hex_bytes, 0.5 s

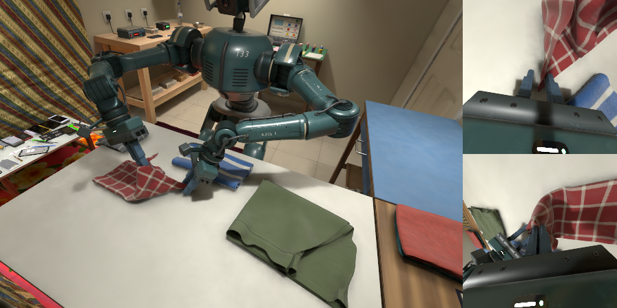R -216 412 455, 42 86 -29, -80 50 32, 2. L -99 496 453, -51 85 -14, -27 0 96, 25. Base. Camera 1275, 4 62 78, 100 -7 0

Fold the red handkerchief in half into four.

800800800800800800F7D7FB8047FE800800800D6F800800800
